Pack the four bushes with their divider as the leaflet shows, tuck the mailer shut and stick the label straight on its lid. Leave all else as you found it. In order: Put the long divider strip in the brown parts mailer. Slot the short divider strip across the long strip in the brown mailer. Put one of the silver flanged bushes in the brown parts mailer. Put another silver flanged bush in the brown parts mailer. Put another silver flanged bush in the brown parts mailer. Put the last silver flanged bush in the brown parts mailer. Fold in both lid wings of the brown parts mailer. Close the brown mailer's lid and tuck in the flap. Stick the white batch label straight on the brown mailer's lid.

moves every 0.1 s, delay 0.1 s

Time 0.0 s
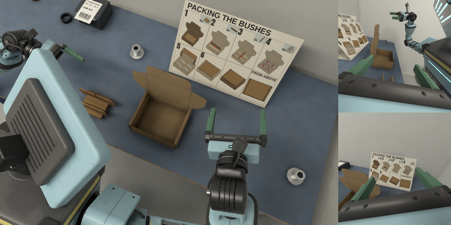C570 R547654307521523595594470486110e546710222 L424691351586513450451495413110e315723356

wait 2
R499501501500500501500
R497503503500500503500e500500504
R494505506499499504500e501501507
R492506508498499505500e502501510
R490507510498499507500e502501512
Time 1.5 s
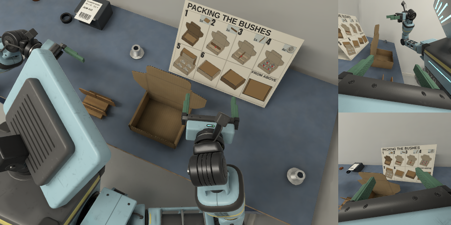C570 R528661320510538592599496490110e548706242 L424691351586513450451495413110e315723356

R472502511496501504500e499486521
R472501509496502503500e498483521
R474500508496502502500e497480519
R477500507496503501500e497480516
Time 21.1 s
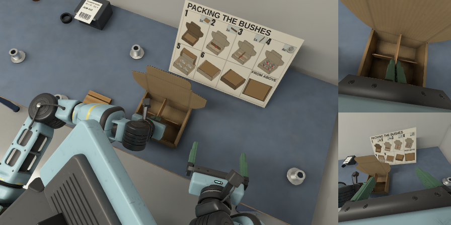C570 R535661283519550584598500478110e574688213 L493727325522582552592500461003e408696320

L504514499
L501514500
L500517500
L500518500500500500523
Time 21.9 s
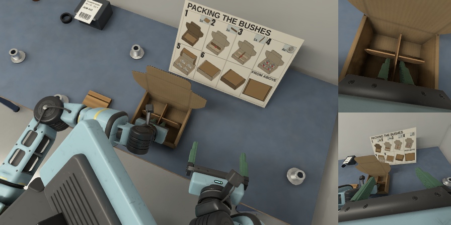C570 R535661283519550584598500478110e574688213 L494738325522582552592500461026e409701320

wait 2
L499486497
L496471494
L490464494
L483465499500500500538
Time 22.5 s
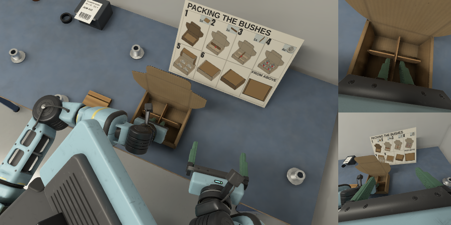C570 R535661283519550584598500478110e574688213 L493730323522582552592500461026e408696320

L471472508501501499500
L460480515e460489511
L454485520501501500500
L455488521501502500500
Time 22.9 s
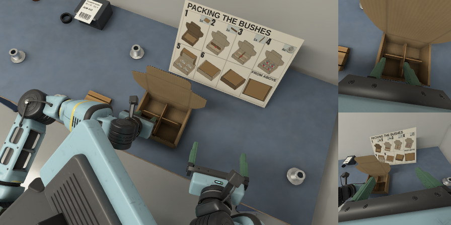C570 R535661283519550584598500478110e574688213 L479718328524581553592499460062e392691324

L458491526501502500500
L462492532501501500500
L471495540502501499500
L481498546502502499500
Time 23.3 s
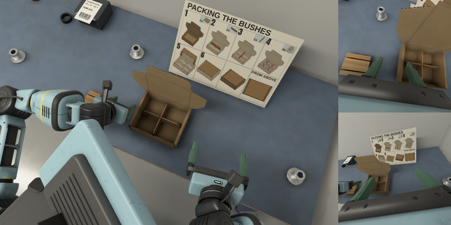C570 R535661283519550584598500478110e574688213 L461714340525580554591500458064e373693325

L492501550
L500504551501501500500
L506506551502502499500
L509507551e510502501
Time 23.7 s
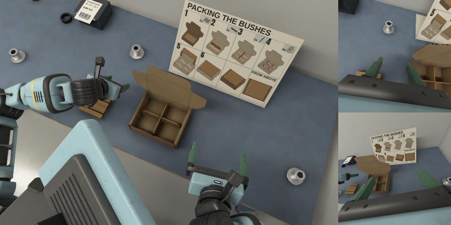C570 R535661283519550584598500478110e574688213 L458715362527579554590500455064e370696325

L510507551502501499500
L511506551502502499500
L511507551
L511507549502501499500
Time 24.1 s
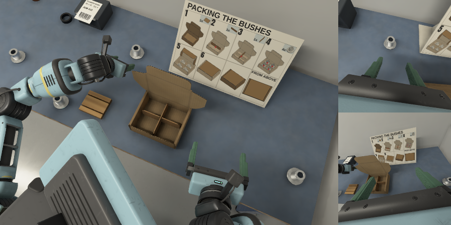C570 R535661283519550584598500478110e574688213 L462719384529578555588500453064e378697326

L510507542502501499500
L508505533501501499500
L505502518
hold
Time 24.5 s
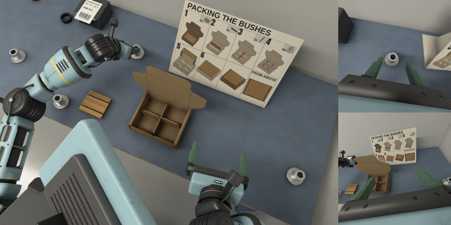C570 R535661283519550584598500478110e574688213 L465721401531577555588500452064e388696325

hold
hold
hold
hold
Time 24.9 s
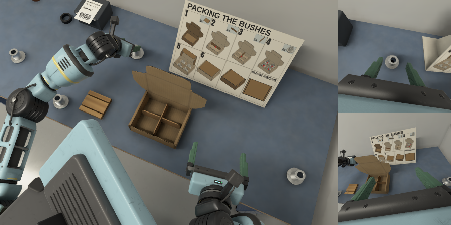C570 R535661283519550584598500478110e574688213 L465721401531577556588500452064e388697325

hold
L503512505
L505524510
L506529511
L506527511
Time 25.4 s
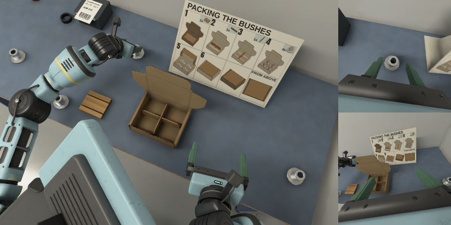C570 R535662283519550584598500478110e574688213 L466728404531577556588500452064e392700325

L506524509
L504519507
L502511504
hold
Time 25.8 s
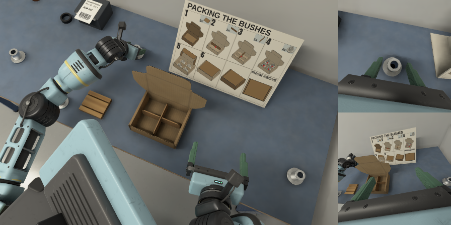C570 R535661283519550584598500478110e574688213 L468738408531577556588500452064e396703324

L500500500
L500500500500500500460
L500500500500500500460
L501500500500500500460
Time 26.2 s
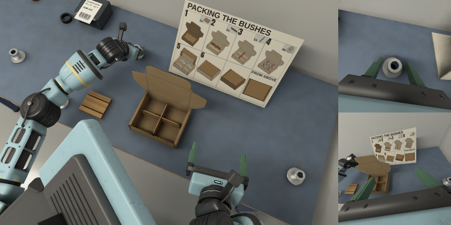C570 R535661283519550584598500478110e574688213 L468738408531577556588500452051e396703324

L500500500500500500460
L500500500500500500490
L500500500500500500490
L500500500500500500490
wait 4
L499485497
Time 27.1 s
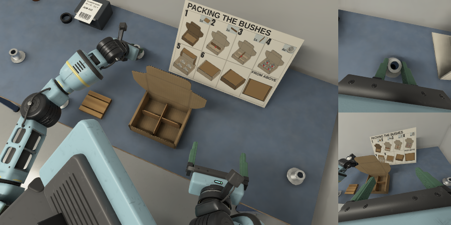C570 R535661283519550584598500478110e574688213 L469738408531577556588500452034e397703324

L498469493
L497456487
L496455480
L494461469
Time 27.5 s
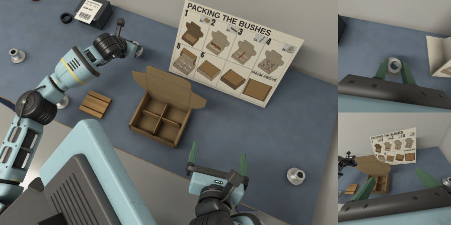C570 R535661283519550584598500478110e574688213 L468724404531577556588500452034e392696324

L492472459
L490485453500499500500
L490494449
L490500448
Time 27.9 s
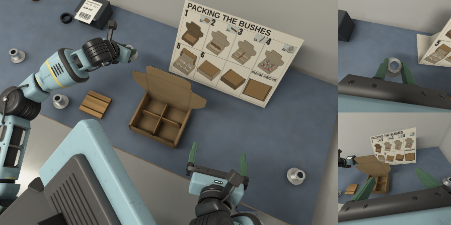C570 R535661283519550584598500478110e574688213 L464713386531576557588500453034e378695326

L490500448e475498499
L489501448500499500500
L490500448
L495501448499499501500
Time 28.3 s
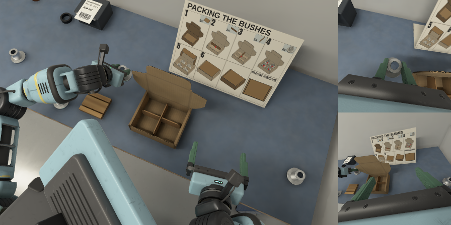C570 R535661283519550584598500478110e574688213 L460713363530576558588500453034e369694325

L501501448
L512502450500499500500
L522503453500499500500
L533504460
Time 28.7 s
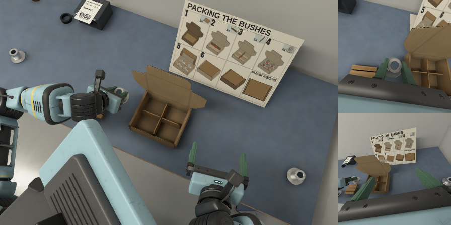C570 R535661283519550584598500478110e574688213 L462714341530576558589500455034e376693325

L541504467499499500500e547494497
L546504474e551493493
L547504477e550496490
L548504479e548496487
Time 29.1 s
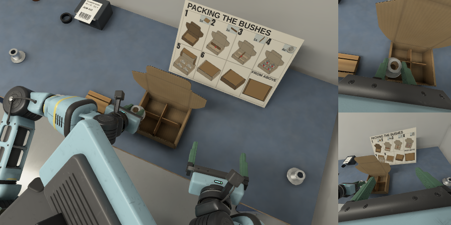C570 R535662283519550584598500478110e574688213 L481715328528577558590500456034e398691323

L547504480
L541503482
L532502485500499500500
L518501492
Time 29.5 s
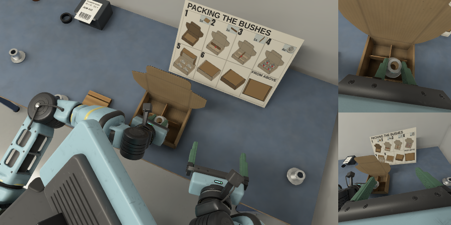C570 R535661283519550584598500478110e574688213 L500717320528577558590500456034e416690316

hold
hold
hold
hold
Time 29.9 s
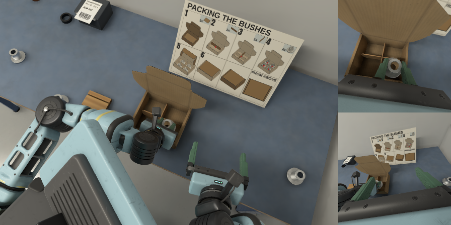C570 R535661283519550584598500478110e574688213 L503717318528576558590500457034e417690315

hold
L500510500
L499521500
L499528500
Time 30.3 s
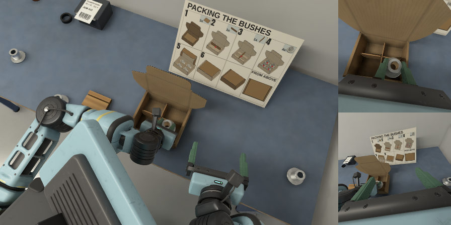C570 R535661283519550584598500478110e574688213 L502722318528577558590500457034e417692316

L500528500
L500525500
L500520500
L500516500
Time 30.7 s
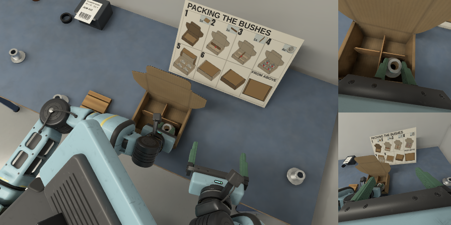C570 R535661283519550584598500478110e574688213 L502733318528576558590500457034e416698316

L500512500500500500514
L500507500500500500508
hold
hold
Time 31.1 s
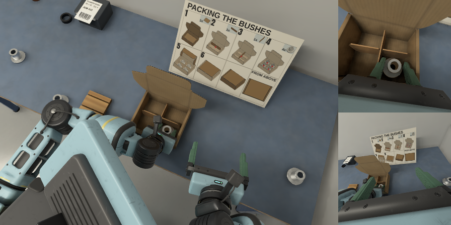C570 R535661283519550584598500478110e574688213 L502736318528576558590500457042e416700317

hold
hold
L498487497
L496472494
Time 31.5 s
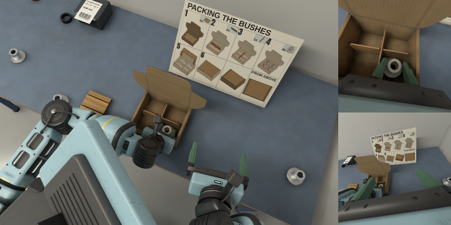C570 R535662283519550584598500478110e574688213 L502734318528577558590500457042e416699316

L492464494
L485465496500500500522
L471474502e476479509
L459485508499499500500e461479514
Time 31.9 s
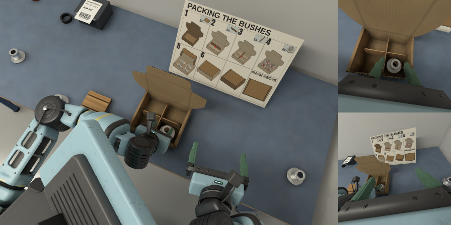C570 R535661283519550584598500478110e574688213 L495720316528576558590500456064e411691318

L452493512498499501500e454488515
L450497514
L449498514
L449500514499499501500
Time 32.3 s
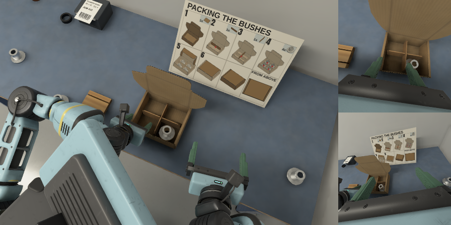C570 R535661283519550584598500478110e574688213 L473718322528577557590499457064e390688324

L449500514498499501500
L449500514
L449500514498499501500e444504497
L449501514e444503492
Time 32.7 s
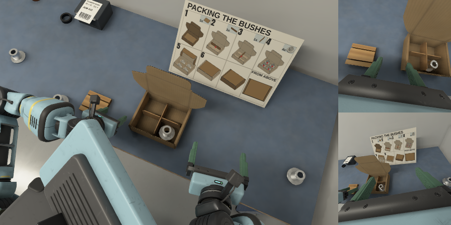C570 R535662283519550584598500478110e574688213 L451717328526579555591499458064e366691324

L450501514499499501500e445505488
L450502514499499502500e446505484
L450503514
L450503514498500501500
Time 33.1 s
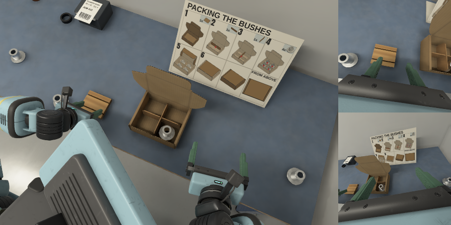C570 R535661283519550584598500478110e574688213 L429718334525580554591500459064e342693317

L450503513
L450503514499499500500
L450504514499499501500
L451503513499499501500
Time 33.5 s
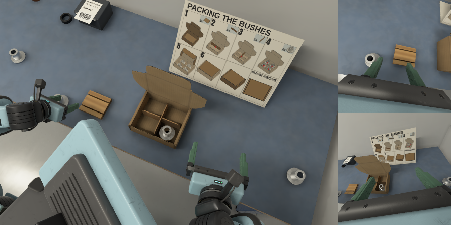C570 R535661283519550584598500478110e574688213 L406720340524582552591500459064e320697302

L458503512499499501500
L467502509
L481501505
L494500502
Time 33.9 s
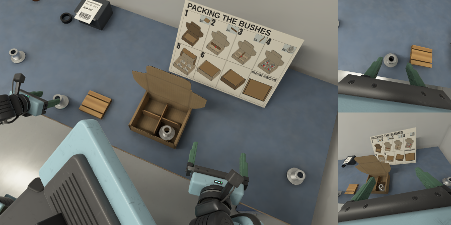C570 R535661283519550584598500478110e574688213 L392721343523582552592500460064e310698290

hold
hold
hold
L502512505
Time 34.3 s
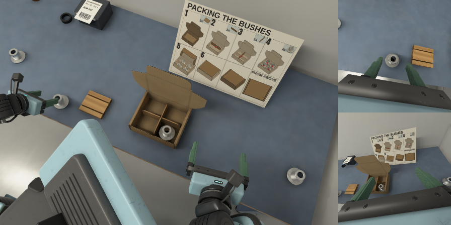C570 R535661283519550584598500478110e574688213 L392721344523583552592500460064e310698291

L504524510
L505529512
L504527511
L504523509
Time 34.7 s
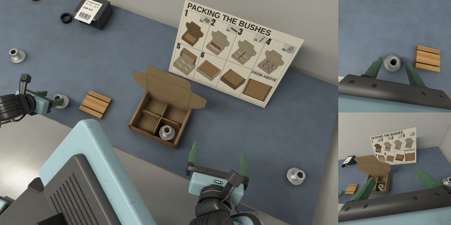C570 R535661283519550584598500478110e574688213 L394732348522583552592500460064e311700292

L503519507500500500460
L502512504499500500460
L501505501499500500460
L500500500500500500460
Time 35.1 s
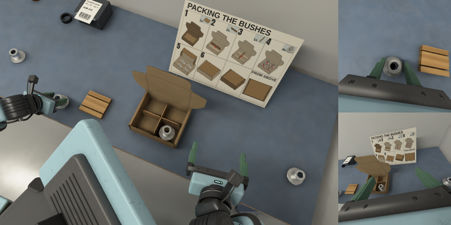C570 R535661283519550584598500478110e574688213 L395737350522583551592500460036e311702293

L500499499500500500464
hold
hold
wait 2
L503485500
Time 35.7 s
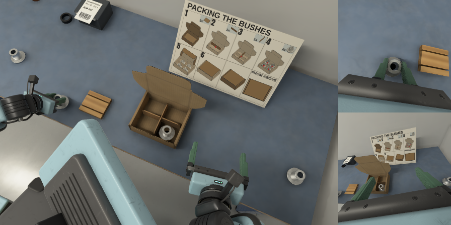C570 R535661283519550584598500478110e574688213 L395737350522583551592500460035e311702293

L509470499
L518461498e516492520
L527461497e525489527
L537470496e533489532
